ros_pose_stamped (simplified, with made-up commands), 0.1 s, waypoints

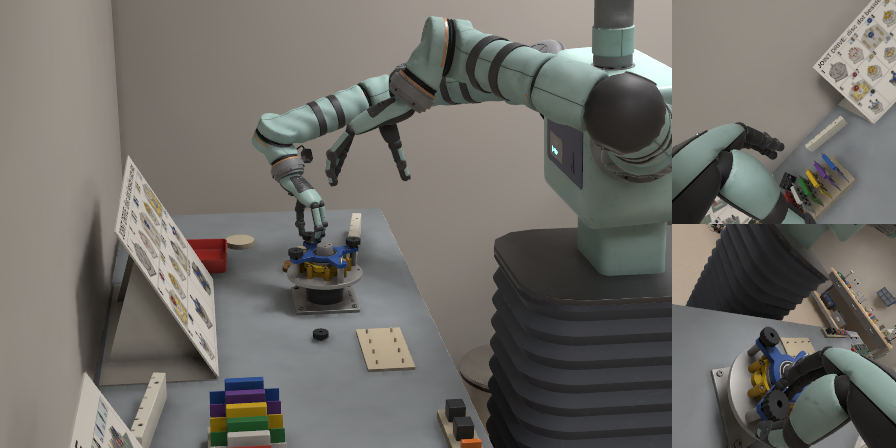R 472 -313 116, 1 2 -100, -51 86 1, 34, tips 13 16 104, 17 62 105, 3 62 106. L 437 239 404, 0 0 -100, -100 0 0, 81, tips 13 10 103, 18 -89 104, 3 -90 105. Base. Camera 646 1688 859, -10 -94 -34, -99 11 0
right_pose: {position: {x: 0.4720, y: -0.3134, z: 0.1158}, orientation: {x: -0.265, y: 0.964, z: 0.006, w: 0.006}}
right_gripper: {position: 0.0336}
right_thumb: {thumb_x: 0.0125, thumb_y: 0.0161, thumb_z: 0.1043}
right_index: {index_x: 0.0174, index_y: 0.0622, index_z: 0.1048}
right_middle: {middle_x: 0.0034, middle_y: 0.0624, middle_z: 0.1056}
left_pose: {position: {x: 0.4374, y: 0.2392, z: 0.4042}, orientation: {x: -0.708, y: 0.707, z: -0.001, w: 0.001}}
left_gripper: {position: 0.0806}
left_thumb: {thumb_x: 0.0127, thumb_y: 0.0103, thumb_z: 0.1033}
left_index: {index_x: 0.0178, index_y: -0.0890, index_z: 0.1043}
left_middle: {middle_x: 0.0034, middle_y: -0.0895, middle_z: 0.1052}
base: {forward: 0.0000, left: 0.0000, turn_left: 0.000}

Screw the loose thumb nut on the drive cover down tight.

right_pose: {position: {x: 0.4720, y: -0.3129, z: 0.1156}, orientation: {x: -0.569, y: 0.822, z: 0.000, w: 0.000}}
right_gripper: {position: 0.0332}
right_thumb: {thumb_x: 0.0118, thumb_y: 0.0155, thumb_z: 0.1043}
right_middle: {middle_x: 0.0034, middle_y: 0.0624, middle_z: 0.1057}
left_pose: {position: {x: 0.4371, y: 0.2393, z: 0.4044}, orientation: {x: -0.707, y: 0.707, z: 0.000, w: 0.000}}
base: {forward: -0.0001, left: -0.0002, turn_left: -0.001}
